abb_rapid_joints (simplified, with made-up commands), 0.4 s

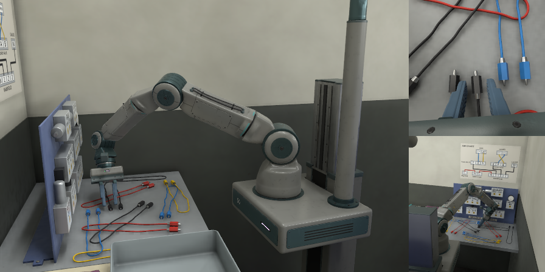R joints 23 59 -20 73 42 74 -148, 579 -248 25, 0 48 -88, 100 2 0, 28. Torso joints 520. Base. Camera 648 1034 555, -30 -92 -23, -95 31 -1
MoveAbsJ [22.9,59.3,-20.3,73.4,41.9,74.4,-148.3], v10, fine, tool0;
g_MoveTo 28.0;
Set_torso [520.2];
Set_base [0.0,0.0,0.0];

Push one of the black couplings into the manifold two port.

MoveAbsJ [22.9,59.9,-20.0,73.7,42.0,73.4,-148.6], v30, fine, tool0;
